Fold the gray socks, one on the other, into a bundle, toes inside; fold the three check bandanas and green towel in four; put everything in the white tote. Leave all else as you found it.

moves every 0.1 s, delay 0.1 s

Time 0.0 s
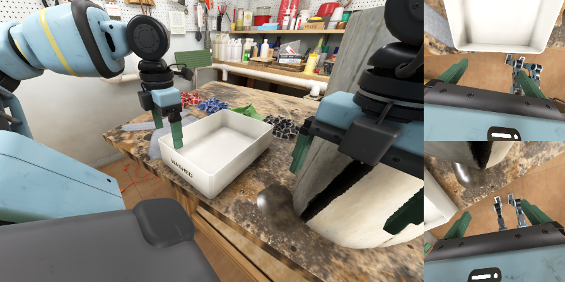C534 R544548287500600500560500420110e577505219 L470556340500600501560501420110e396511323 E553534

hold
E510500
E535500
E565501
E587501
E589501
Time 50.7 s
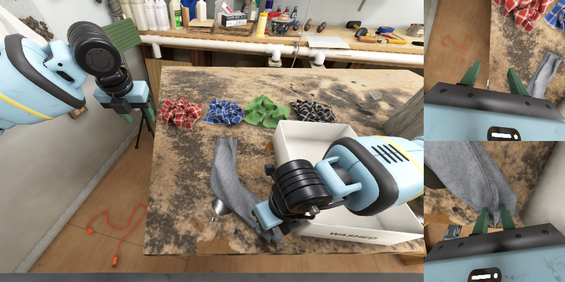C547 R537618282500600499594501535023e613548285 L446576344499597526600500501060e387547287 E500547

R500500500500500500497
hold
R500500500500500500497
hold
R500500500500500500497
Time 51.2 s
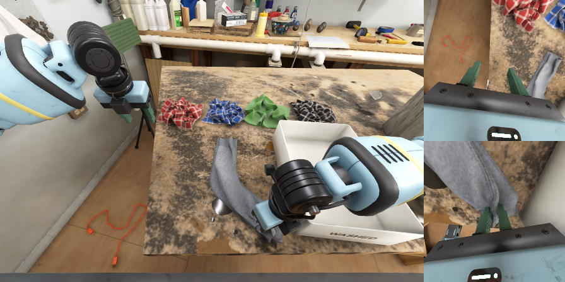C547 R537618282500600499594501535017e613548285 L446576344499597526600500501060e387547287 E500547

hold
R500500501500500500497
hold
R500500500500500500497
hold
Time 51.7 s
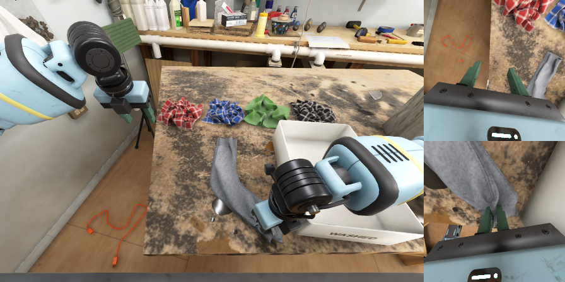C547 R537618282500600499594501535006e613548285 L446576344499597526600500501060e387547287 E500547

R500501500500500500497
hold
R500500500
hold
hold
R500500500501500499507
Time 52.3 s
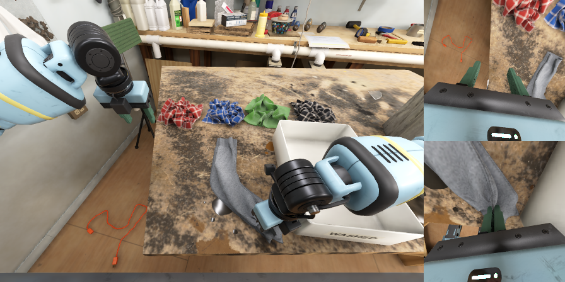C547 R537618282500600499594501535003e613548285 L446576344499597526600500501060e387547287 E500547

hold
R500500500500500500500
hold
hold
R502497501501497499500
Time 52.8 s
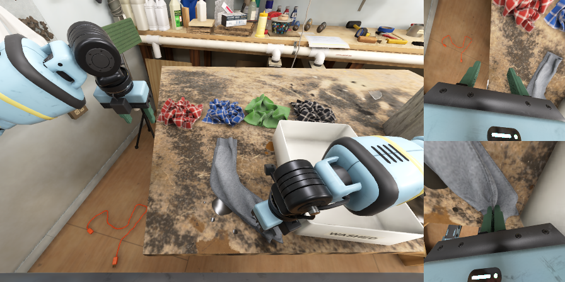C547 R537618282500600500594500535003e613548285 L446576344499597526600500501060e387547287 E500547

R504493502501494497500
R506492503502492495500
R507493503503491494500
R508495503503490493500
R509498504504491493500
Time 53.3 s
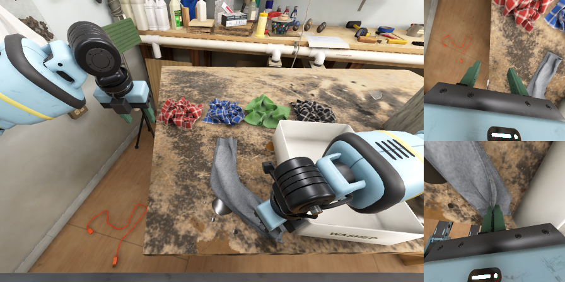C547 R540614284508600505587490548003e611544286 L446576344499597526600500501060e387547287 E500547

R511502504505492493500e495493503
R512504504505492492500
R510504504504494493500
R507504502502495496500
R505503501501497498500
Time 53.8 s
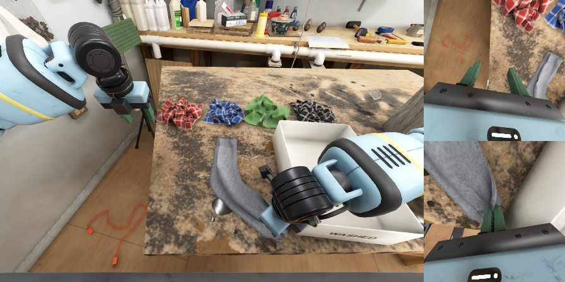C547 R545616286519597513579477557003e609542288 L446577344499597526600500501060e387548287 E500547

hold
hold
hold
R497500498500502501500
R495500496499503502500
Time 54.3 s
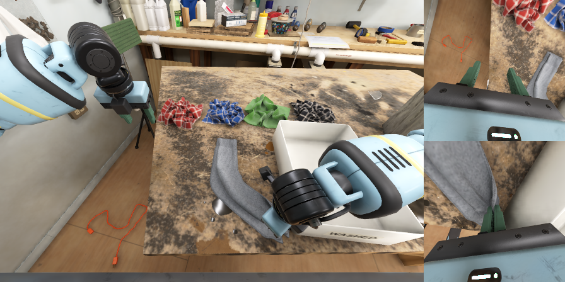C547 R546616286519597514579476557003e609543288 L446577344499597526600500501060e387548287 E500547

R494501495499503502500
R495501496499502501500
R497500498499501501500
hold
R500500500
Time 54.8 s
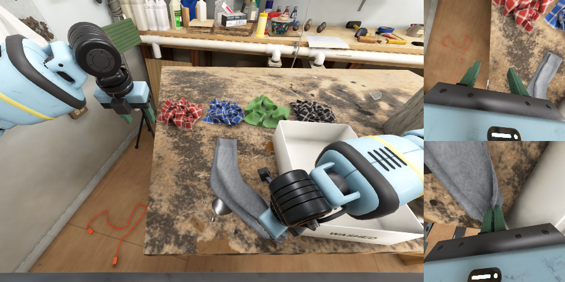C547 R544617284517598512581479555003e609543288 L446577344499597526600500501060e387548287 E500547

hold
R500500500500500500523
hold
R500498500
R500497500
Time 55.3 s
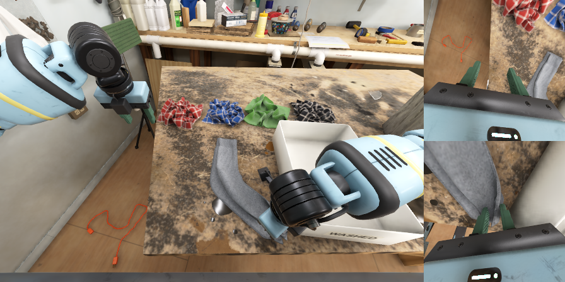C547 R544616284517598512581479555026e609543288 L446577344499597526600500501060e387548287 E500547

R500497500
R500497500
R500497500
hold
hold
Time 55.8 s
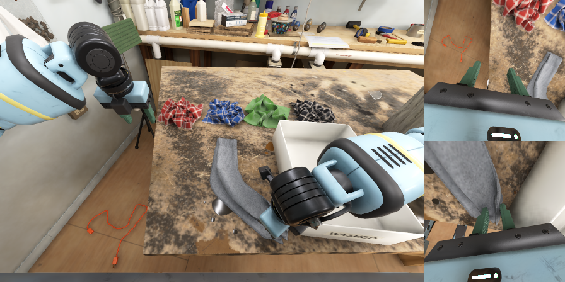C547 R544615284517598512581479555026e609542288 L446577344499597526600500501060e387548287 E500547

R498489500501503501500
R496478500501507503500
R495473499501510506500
R495475499501512507500
R495484500502513505500
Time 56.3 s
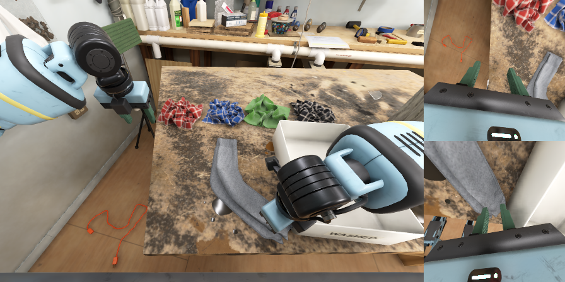C547 R542605284511599511589485543026e611538286 L446577344500597526600500501060e387548287 E500547

R497494501504514502500
R497500501505514500500
R498500501504513500500
R499500501502508500500
R500500501501503500500
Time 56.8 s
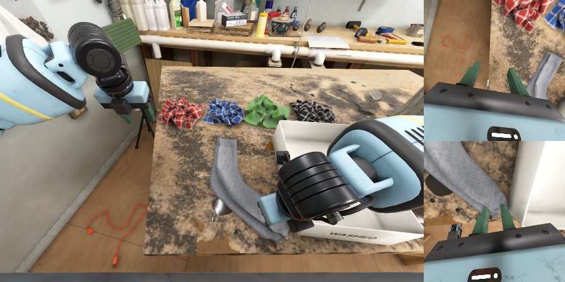C547 R540603284513598515597484521026e609538288 L446577344499597526600500501060e387548287 E500547

hold
hold
R500500501500504501516e501497499
R499501502501508501500
R499501503501512502500
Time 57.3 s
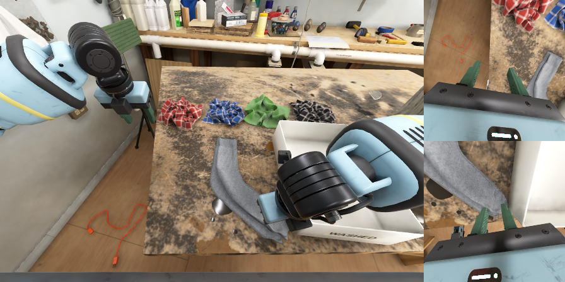C547 R541603285513598515597485516037e609537288 L446577344500597526600500501060e387548287 E500547

R499501503501514502500
R500501504501515502500
R500501503502515502500
R500501503502516502500
R500502502501516502500
